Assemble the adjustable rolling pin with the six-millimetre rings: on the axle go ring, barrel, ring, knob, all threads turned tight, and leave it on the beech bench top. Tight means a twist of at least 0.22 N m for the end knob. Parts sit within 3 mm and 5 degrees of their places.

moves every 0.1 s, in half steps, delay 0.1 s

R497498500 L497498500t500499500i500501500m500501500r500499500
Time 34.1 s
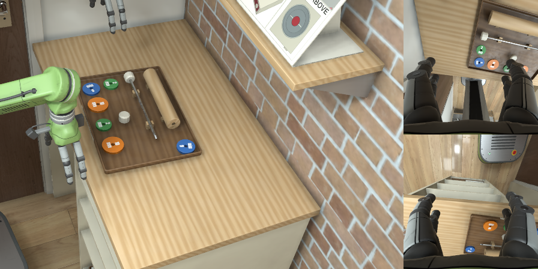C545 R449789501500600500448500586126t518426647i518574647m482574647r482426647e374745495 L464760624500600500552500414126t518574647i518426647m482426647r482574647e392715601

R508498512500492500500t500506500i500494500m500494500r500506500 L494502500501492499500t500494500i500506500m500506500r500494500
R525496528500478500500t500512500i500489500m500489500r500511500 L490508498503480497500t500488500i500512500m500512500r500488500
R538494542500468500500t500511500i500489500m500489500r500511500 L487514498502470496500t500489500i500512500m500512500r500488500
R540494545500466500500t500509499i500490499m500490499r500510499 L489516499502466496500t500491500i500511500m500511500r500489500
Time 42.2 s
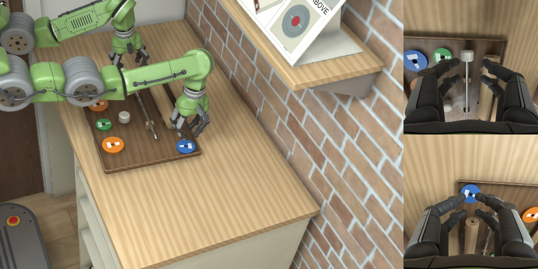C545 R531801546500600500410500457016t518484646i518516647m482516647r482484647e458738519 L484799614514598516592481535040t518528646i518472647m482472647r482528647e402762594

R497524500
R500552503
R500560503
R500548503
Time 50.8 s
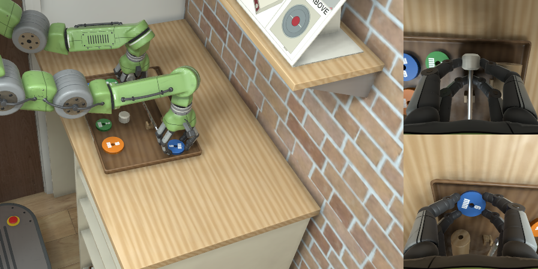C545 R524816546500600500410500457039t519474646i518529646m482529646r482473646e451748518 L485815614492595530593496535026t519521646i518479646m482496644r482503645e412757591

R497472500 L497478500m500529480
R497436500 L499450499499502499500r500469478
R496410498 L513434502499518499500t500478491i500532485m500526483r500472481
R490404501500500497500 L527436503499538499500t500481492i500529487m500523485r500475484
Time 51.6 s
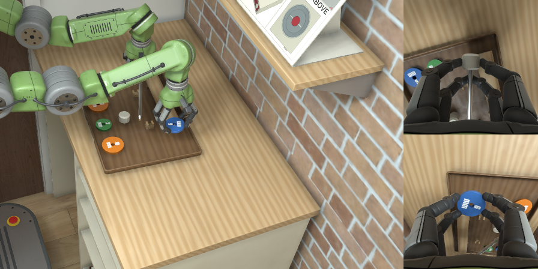C545 R519792547508600504410509457039t519473646i518529646m482529646r482473646e444745516 L493801615503595529600496500026t519521646i518479646m482495645r482504645e414753591

R398468525523498457500t499513496i500482495m500482495r500516495 L546478507503564497500
R391474528525496453500t499514496m500481495r500517495 L548478505504566496500
R387482530527496452500 L549478507507568496500
R386490532528498450500 L551480508509568495500
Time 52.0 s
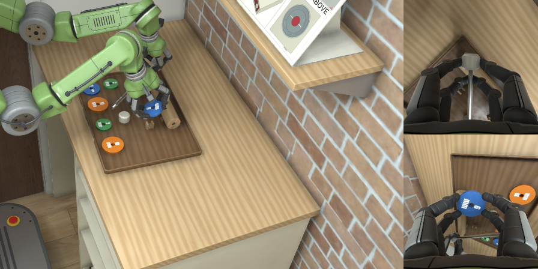C545 R501783552537591520419542460039t519474646i518528646m482529646r482473646e416759507 L504797616517595526589496454026t519521646i518479646m482496644r482503645e417751593

R388498534530498449500 L548482508510562493500
R386504535530498449500 L538486506509550495500
R386512535530498449500t500512496i501483495m501482495r501515496 L527488503507536496500
R388518537528496448500 L517492501503524497500
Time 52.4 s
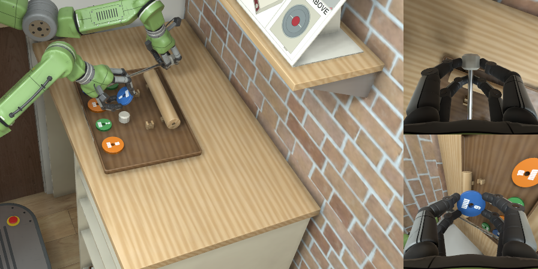C545 R479782559566566535441575470039t519474646i518529646m482529646r482473646e387768486 L514793617531592522561499421026t519521646i518479646m482495645r482504645e419748594

R390524537527494449500 L510494499501514499500
R393528540527494449500 L506496500501508499500
R400528547528496450500t499513496i501482495m501481495r501517495 L501498501
R406528558527496452500
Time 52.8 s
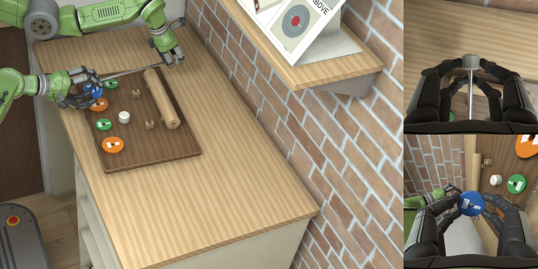C545 R457786567584531545473595485039t519474646i518528646m482529646r482473646e392768463 L517792617535592521550500414026t519521646i518479646m482495645r482504645e420747595

R427526563522496461500
R463520560
R490512549505498493500
R501506531
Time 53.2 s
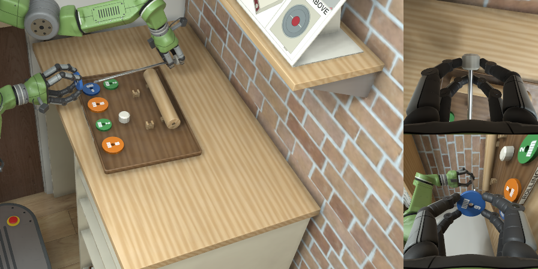C545 R445790578587503549498600499039t519474646i518528646m482529646r482473646e402774474 L518793617535591520550500413026t519521646i518479646m482495645r482504645e420748595

R502504514
R501502507
hold
L497498500499500501500
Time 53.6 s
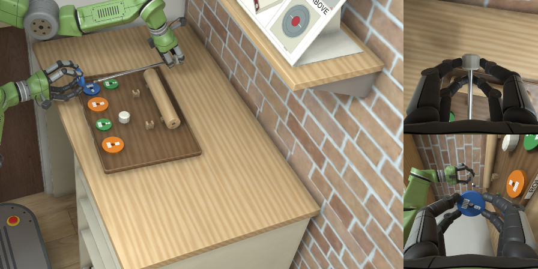C545 R445791584587501550499600500039t519474646i518528646m482529646r482473646e400776478 L517792617535591520550500413026t519521646i518479646m482495645r482504645e420748595

L497496500
hold
hold
hold
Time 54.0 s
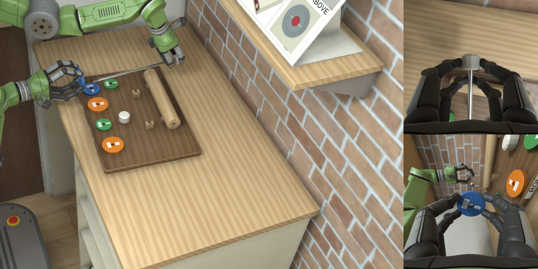C545 R445791584587501550499600499039t519474646i518528646m482529646r482473646e400776478 L518792617535592520550500413026t519521646i518479646m482495645r482504645e420747595

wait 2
L497498500i501535483
Li501535483
R500500500 Li501535483
Li501536483
Li501536483
Li501536483
Li501536482
R499500499 Li501536482
R509502492 Li501536482
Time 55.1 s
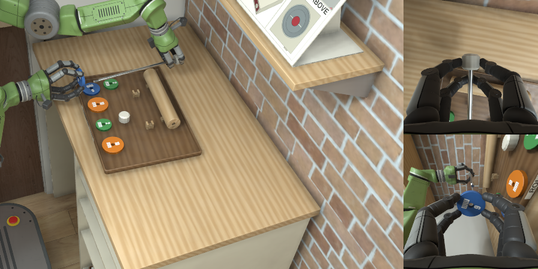C545 R445791584587501550499600499039t519474646i518528646m482529646r482473646e400776478 L518792617535592520550500413026t519521646i518479646m482495645r482504645e420747595

R521502484 Li501536482
R527504479 Li501536482
R525504480501500499500 Li502536482
R520502487 Li502536482
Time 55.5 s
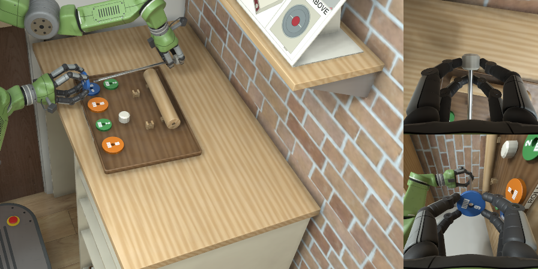C545 R450792581587501550499600500039t519474646i518528646m482529646r482473646e399775475 L518792617535592520550500413026t519521646i518479646m482495645r482504645e420747595

R514500495 Li502536482
R508500500 Li502536482
R503500503 Li502536482
Ri501482494m501481494r501517495 Li502536482
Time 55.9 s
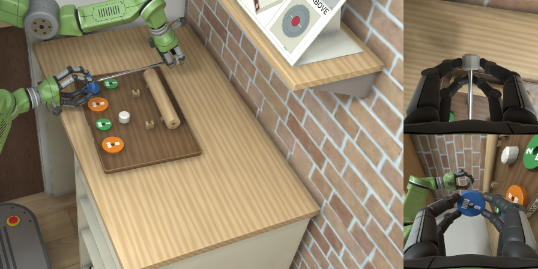C545 R453792580587500550499600500039t519474646i518528646m482529646r482473646e397775473 L518792617535592520550500413026t519521646i518479646m482495645r482504645e420747595

Ri501482494m501481494r501517495 Li502536482
R499498499i501482494m501481494r501517495 Li502536482
Rt499514496i501481495m501481494r501517495 Li502536482
Ri501481495m501480494r501518495 Li502536482
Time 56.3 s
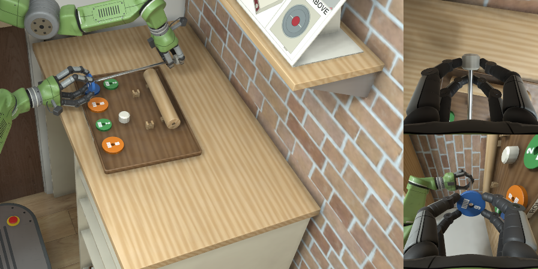C545 R453792580587500550499600500038t519474646i518528646m482528646r482473646e397775474 L518792617535592520550500413026t519521646i518479646m482495645r482504645e420747595

Ri501481495m501480494r501518495 Li502536482
Ri501481495m501480494r501518495 Li502536482
Ri501481495m501480494r501518495 Li502536482
Ri501481495m501481494r501517495 Lt499476489i502536482
R499500501i501481495m501481494r501517495 Li502536482
R500500503t500513496i501482495m501481494r501517495 Li502536482
R504500504i501482495m501481494r501517495 Li502535483
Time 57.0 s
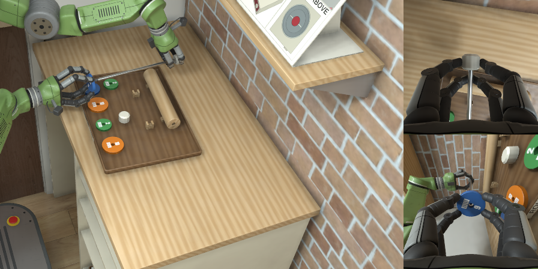C545 R454792580587500550500600500039t519474646i518528646m482528646r482473646e397775474 L518792617535592520550500413026t518521646i518479646m482495645r482504645e420747595

R507500505i501482495m501481494r501517495 Li502535483
R507498505t499514496i501481495m501481495r501517495 Li502535482
R507498505i501481495m501481495r501517495 Li502536482
R508498506i501481495m501481495r501517495 Li502536483
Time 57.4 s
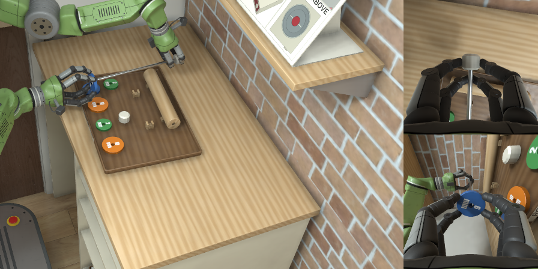C545 R455793581587500550500600500039t519474646i518528646m482528646r482473646e397775475 L518792617535592520550500413026t518521646i518479646m482495645r482504645e420747595

R496498498t499513496i501481495m501481495r501517495 L496498498i502535483
R493498498i501481495m501481495r501517496 Li502535482
Ri501481495m501481494r501517495 Li502536482
Ri501481495m501481494r501517495 L497496500i502535483
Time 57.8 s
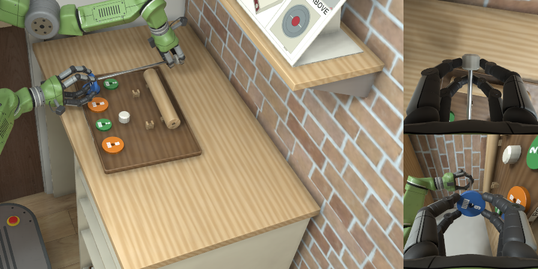C545 R455793581587500550500600500039t519474646i518528646m482529646r482473646e396775475 L518792617535592520550500413026t518521646i518479646m482495645r482504645e420747595

Ri501481495m501481494r501517495 Li502535483
Ri501481494m501481494r501517495 Li502535482
R497498500i501481494m501481494r501517495 Li502536482
R489498497i501481495m501481494r501517495 Li501535483
R478498493i501481495m501481494r501517495 Li501535483
R467496503i501481495m501480494r501518495 Li501535483
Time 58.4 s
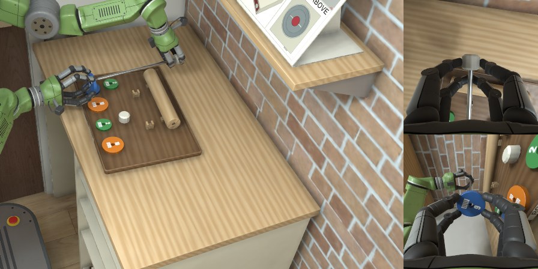C545 R454792580587500550499600500039t518473646i518528646m482528646r482473646e397775474 L518792617534592520550500413026t518521646i518479646m482495645r482504645e420747595

R461494514499500501500i501481495m501481494r501517495 Li501536482
R465494518i501481495m501481494r501517495 Li501536482
R472494514i501481494m501481494r501517495 Li501535483
R483496508i501481494m501481494r501517495 Li501535483
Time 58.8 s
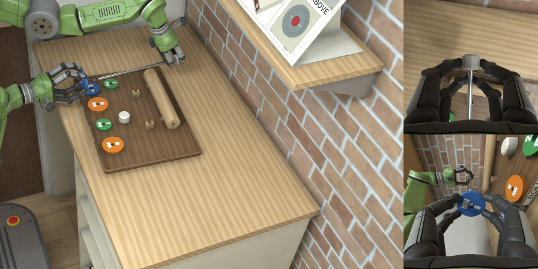C545 R447792583587501550499600499039t519473646i518528646m482528646r482473646e399775476 L518792617535592520550500413026t518521646i518479646m482495645r482504645e420747595

R490496504i501481495m501481494r501517495 Li501535483
R494498503i501481495m501481494r501517495 Li501536482
Ri501481495m501481494r501517495
Ri501481495m501481494r501517495
